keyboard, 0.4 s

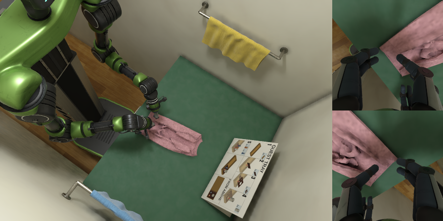R -15 1305 341, 0 100 0, -94 0 -34, 39, tips 0 -29 146, 12 28 147, -12 28 147. L 33 1302 451, 0 100 0, 44 0 -90, 39, tips 0 29 146, 12 -27 147, -12 -27 147. Base. Camera 2170, 8 94 33, 100 -9 0

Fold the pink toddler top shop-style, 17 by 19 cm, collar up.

R> a3 f8 s3 e1 L> f9 w2 k1 q1 x1
